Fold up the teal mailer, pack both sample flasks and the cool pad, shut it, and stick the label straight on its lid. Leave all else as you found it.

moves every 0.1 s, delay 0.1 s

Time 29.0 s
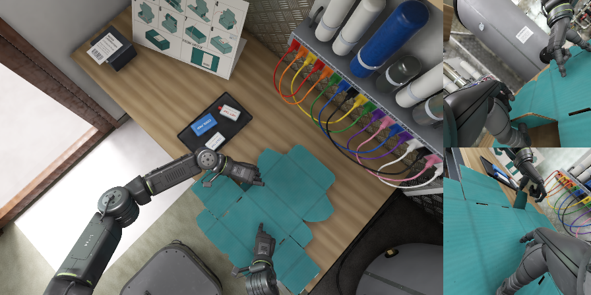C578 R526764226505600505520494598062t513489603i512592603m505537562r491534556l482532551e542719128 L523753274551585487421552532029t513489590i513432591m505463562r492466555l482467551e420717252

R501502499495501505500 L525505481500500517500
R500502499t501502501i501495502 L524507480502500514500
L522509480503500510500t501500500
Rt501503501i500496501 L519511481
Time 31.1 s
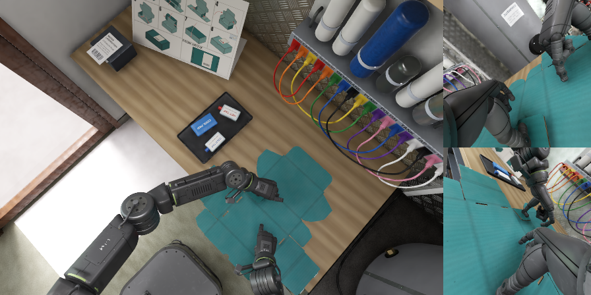C578 R527764226500600500521500598058t513491603i513585604m505537562r491534556l482532551e542718130 L537762262532594489412534532032t512491592i513430593m505463562r492466555l482467551e437714247

R511470500505496500500t499513491i500488488 L485463513t498518509i501488510
R515472500507494501500t500512487i500498494 L480459517t498513503i501492504
R519479499509492501500t500509491i500500499 L478460518t500506500i500494499
R523487499511491501500t501514500i502487496m500500498r500500498l500501498 L478467514500498501500t501501500
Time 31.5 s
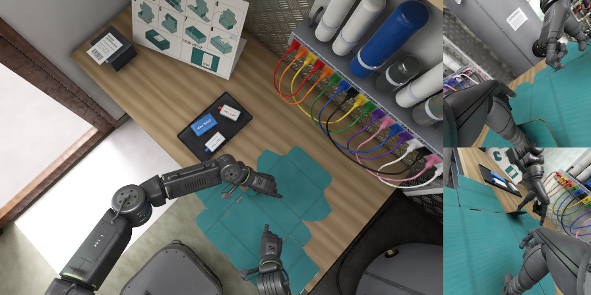C578 R530757226500600505516495599032t513508594i513569592m505537562r491534556l482532551e545714128 L533752266532594489412534532059t511510603i513414605m505463562r492466555l482467551e432710252

R526492499512490501500t500498500i500499499m501500500r501500500l500501500 L479480499500492505500t501500501
R528494499513490501500t500499497m500500501e508489483 L480494482500486508500
R528495499513490501500i499506501m500500501r500500501 L480503469500482511500
R528496499513490501500 L480506462500481512500
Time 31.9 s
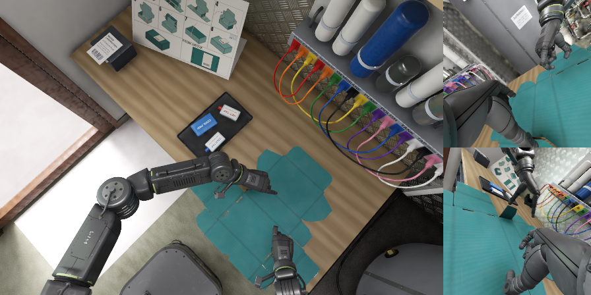C578 R538754226497598517506483598028t513511592i513567591m505537562r492534555l482533550e547712122 L526746266528596492407529524060t512511603i513413605m505463562r492466555l482467551e423705257

R528497499513489501500 L480507460499480512500
R528497500513490501500 L480508460499479512500
R529496500513490501500 L480508460500479512500
R529496500512490501500 L481508462500478512500
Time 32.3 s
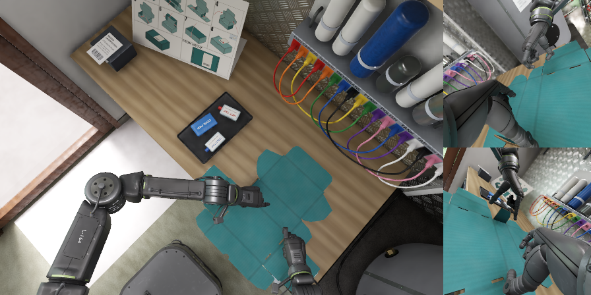C578 R546753227493595530495470595028t513511590i513567591m505537562r492534556l482533550e549708118 L520749255516599497401516504060t512511603i513413605m505463562r492466555l482467551e416701261

R529496500513490501500 L481510462501478512500e505506497
R528496500513490501500 L483516466501479511500e509509495
R527496500513490501500 L487530474501484509500
R527497501513489501500 L491540483500490506500
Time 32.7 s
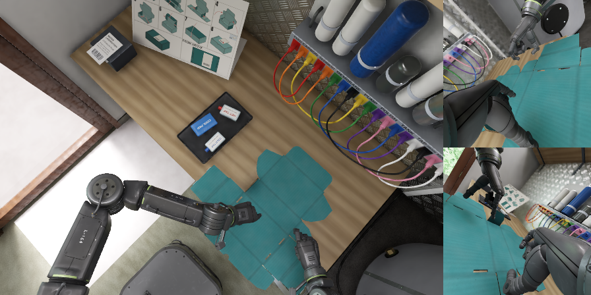C578 R555752227488591540485458590028t513511590i513567591m505537562r492534556l482533550e548710118 L514752244504600500402504482060t512511603i513413605m505463562r492466555l482467551e416703260

R527498501513489501500 L495540491
R526500501513489501500 L497533496501498500500
R523506500512491501500 L497520498505499496500
R520513500511492500500 L497509498508499492500
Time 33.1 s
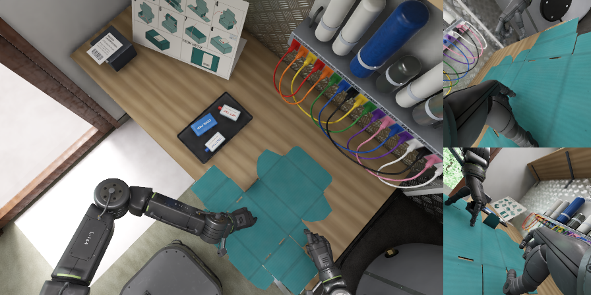C578 R564752228482585550476447581028t513511590i513567591m505537562r492534556l482533550e544716123 L512764241501600501403501476060t512511603i513413605m505463562r492466555l482467551e418709257

R515524500509494500500 L496503497511500489500
R510528502506495500500 L496502497511500489500
R499523507 L497503498508500492500i501497499
R490513512 L498503499505500495500t502499500
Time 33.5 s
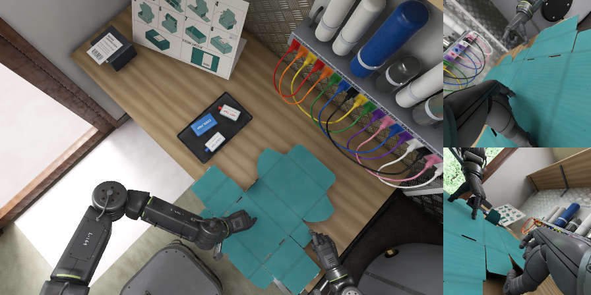C578 R569758228477579557471439574028t513511590i513567591m505537562r492534556l482533550e541719133 L512764240510599511404513476061t511511603i512413604m505463562r492466555l482467551e415712256

R484505515 Li501497499
R483500514501500499500 Li501497499
R485495510504500495500 Lt503497501
R489491506506501491500
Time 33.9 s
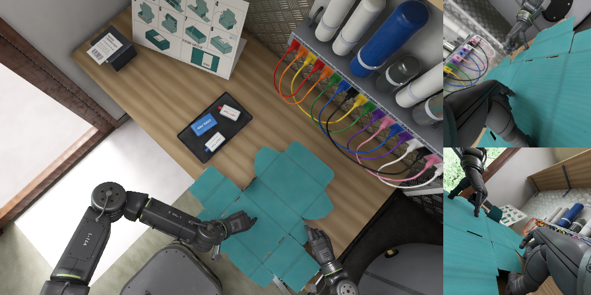C578 R565760232477579557470438573028t510511590i513567591m505537562r492534556l482533550e538720138 L512764240513598514404516477064t511513602i512411604m505463562r492466555l482467551e414714255

R492488501508501488500t505500500 Lt504495502i502498500
R493486500508501489500t506500500e502505482 L500503500499501500500
R493485501502500493500 L500503500497500502500t505493502
R492486505496500498500t506500500 L501502500496500503500t505492503
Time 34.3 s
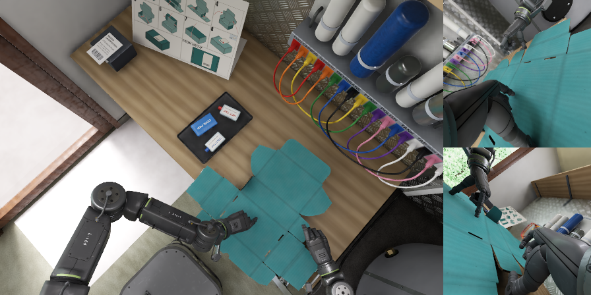C578 R564757233487576563463437569029t511511591i513567591m505537562r492534556l482533550e538722133 L512764240513598514404516477066t511515602i512410603m505463562r492466555l482467551e413714255

R490486509491501501500t506501500 L501503501494500505500t505491503i502500501
R488488513488501503500t506501500 L501503501494500505500
R485491517486501503500 L501503501493500505500t506490503i502501501
R482495520484501503500 L501503501493500505500t506489503i501501500
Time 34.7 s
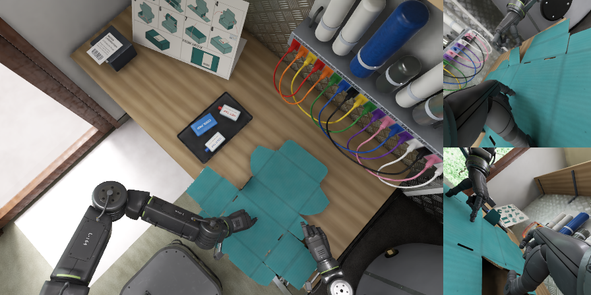C578 R562753235487582556464443574028t512511591i513567591m505537562r492534556l482533550e541719132 L512765240507599508403509476065t511515602i514410604m505463562r492466555l482467551e415712256

R480500524482501502500t504500500 L501504501493500505500
R481502525482501501500 L501503501494500505500i500502501
R481505523484501499500 Lt505493501
R480507522487501497500t500500499 Lt505495501i500504502
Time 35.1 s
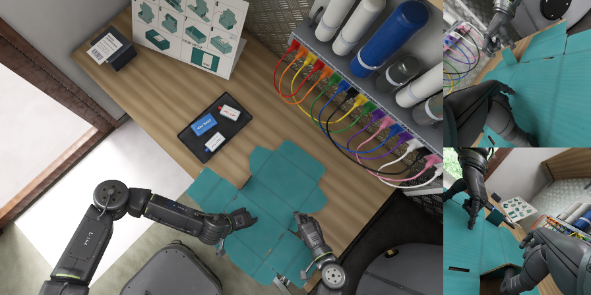C578 R556753242485590541465457583028t517511591i513567591m505537562r492534556l482533550e542713139 L512765241501600501403501476063t513511603i514408603m505463562r492466555l482467551e417710257

R480510519491501497500t499500499 Li500505502
R482512517
R484513514t497500500 Li499505502
R487514511 Lt503496501
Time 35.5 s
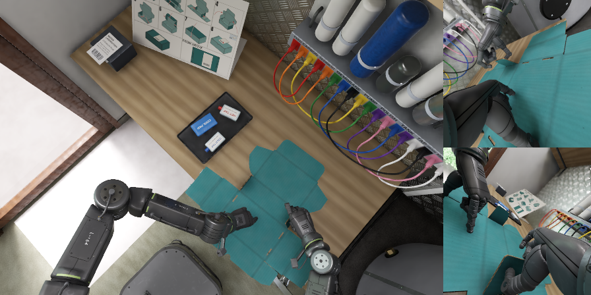C578 R551756248487594532465466587028t516511590i513567591m505537562r492534556l482533550e540711146 L512765241500600500403500476062t514511603i513409603m505463562r492466555l482467551e418710257

R490515508t497499500 Lt503496500
R493514506 Li500505502
R496510503 Li500506502
Lt504496501
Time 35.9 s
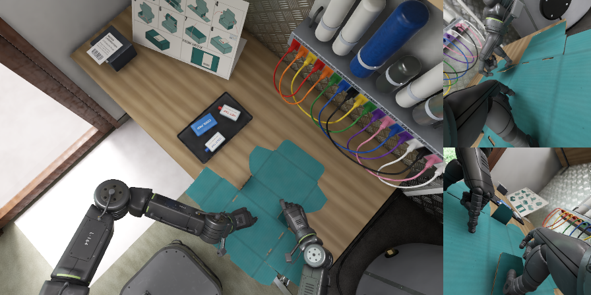C578 R548761250487594531465466587029t513511590i513567591m505537562r492534556l482533550e537712150 L512765241500600500403500476062t514511602i513410603m505463562r492466555l482467551e418710257

R499503500 Lt502497501
hold
Lt502496501
Li501506502
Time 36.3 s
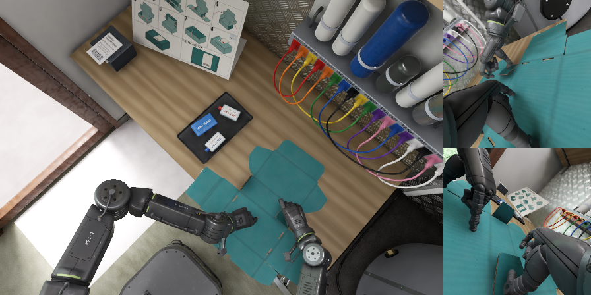C578 R547762251487594531465466587029t513511590i513567591m505537562r492534556l482533550e537713150 L512765241500600500403500476061t514511602i512410604m505463562r492466555l482467551e418710257

Lt502496501
Lt501496500
hold
Lt501496501
hold
Lt500496501
hold
Rt501500500
hold
hold
Lt499497500
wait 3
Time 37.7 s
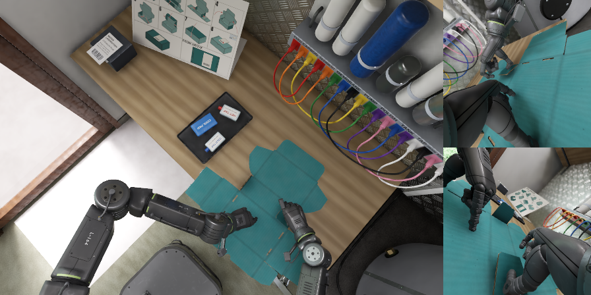C578 R547762251487594531465466587028t513511590i513567591m505537562r492534556l482533550e537713150 L512765241500600500403500475061t514510602i513411604m505463562r492466555l482467551e418710257

R503488496e507493496 Lt499496501
R507476492e514488490
R513464487
R517459482 Li501506502
R519460480 Li501507502
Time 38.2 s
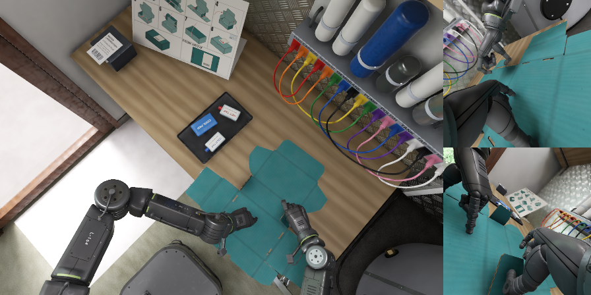C578 R549757249488594531465466587029t513511590i513567591m505537562r492534556l482533550e540710148 L512765241500600500403500475061t514510602i513411604m505463562r492466555l482467551e418710257

R516465479 L499502500
R496477475501503500500 L499491500500501500500e501492504
R473489470502507500500 L500479501500502500500i501508502
R453498465503509500500e516496444 L505471505500507500500t499498500
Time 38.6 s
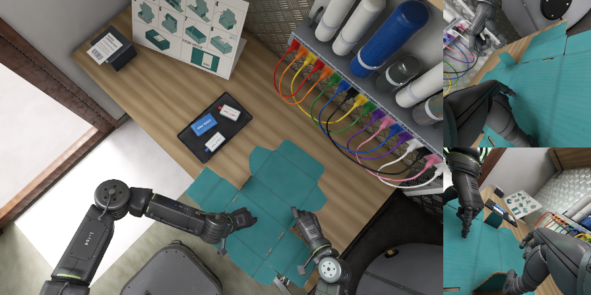C578 R554746243488594532466466588029t513511590i513567591m505537562r492534556l482533550e546706140 L512764241500600500403500475058t513509603i513413604m505463562r492466555l482467551e418710257

R442502461503510501500 L510469509500513500500t500502501i500498500
R437505460504510502500 L515477513500518500500t500504500i499493498
R435507460504510503500 L518486516500521500500t500503500
R434509461504510503500 L519492518500522500500i499497499
